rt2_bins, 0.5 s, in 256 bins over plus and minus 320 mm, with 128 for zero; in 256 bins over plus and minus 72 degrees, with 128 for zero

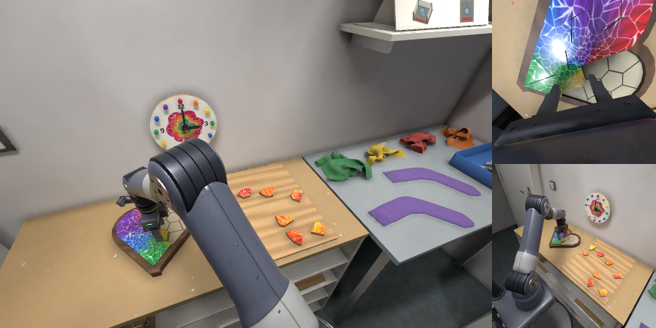R 539 251 62, -1 -1 -100, 99 -12 -1, 58. Base. Camera 22 126 709, 73 -26 -63, -34 -94 0

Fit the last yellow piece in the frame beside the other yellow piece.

0 146 93 131 128 128 69 121 128 128 128
